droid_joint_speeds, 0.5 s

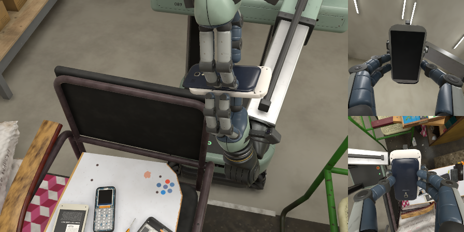R joints -6 116 226 16 -110 22, 643 -40 408, 6 27 -96, 99 -17 1, 43, tips 0 -31 145, 12 30 147, -12 30 146. L joints -14 70 237 163 -107 -10, 643 -43 369, -2 -28 96, -99 16 2, 58, tips 0 38 145, 12 -37 146, -12 -37 146. Torso joints 553. Camera 1014 -54 739, -61 -12 -78, -19 98 0

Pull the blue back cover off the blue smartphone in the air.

[-0.01, -0.02, -0.004, 0.00, 0.02, 0.00, 0.65, 0.000, 0.000, 0.000, 0.000, 0.000, 0.000, 0.000, 0.000, 0.000, 0.00, 0.00, 0.000, 0.00, 0.00, 0.00, 0.66, 0.000, 0.000, 0.000, 0.000, 0.000, 0.000, 0.000, 0.000, 0.000, 0.000]
